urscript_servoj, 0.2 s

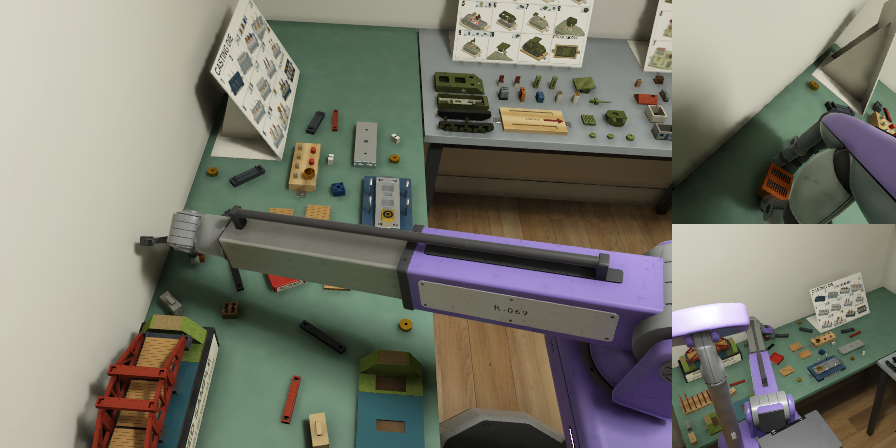R joints 17 76 299 -37 -61 82, 818 -333 20, 9 1 -100, 11 -99 0, 28, tips 15 23 122, 24 66 123, 6 66 123, -9 31 78, -18 32 70. Torso joints 702. Base. Camera 473 401 975, 3 -66 -75, -100 -7 2
servoj([0.3021, 1.3341, 0.299, -0.6446, -1.0669, 1.4346])
rq_move(178)
set_thumb([0.015, 0.023, 0.122])
set_index([0.024, 0.066, 0.123])
set_middle([0.006, 0.066, 0.123])
set_ring([-0.009, 0.031, 0.078])
set_little([-0.018, 0.032, 0.070])
set_torso([0.702])
set_base([0.000, 0.000, 0.0000])

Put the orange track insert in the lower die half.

rq_move(223)
set_thumb([0.016, 0.035, 0.119])
set_index([0.023, 0.060, 0.122])
set_middle([0.006, 0.064, 0.122])
set_ring([-0.009, 0.030, 0.075])
set_little([-0.017, 0.032, 0.067])
